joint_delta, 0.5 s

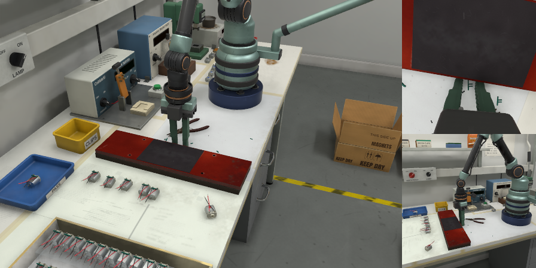R joints 10 30 125 26 -14, 332 -56 12, -1 0 -100, 7 -100 0, 18. Camera 1078 269 578, -79 -28 -55, -34 94 1

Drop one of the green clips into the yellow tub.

R500502500498500491
